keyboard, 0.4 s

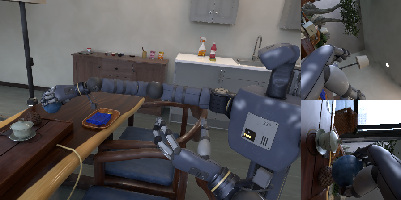R -435 413 1003, -70 62 34, -59 -26 -76, 73, tips 15 5 125, 21 93 126, 4 92 126, -13 88 122, -28 89 109. L 93 227 486, -15 -51 85, 98 0 18, 96, tips 15 9 124, 21 -103 125, 4 -103 125, -12 -103 122, -28 -101 104. Camera 1352, 3 34 94, 100 -7 0

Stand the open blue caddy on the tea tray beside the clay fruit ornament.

R> a23 f69 w32 e6 x15
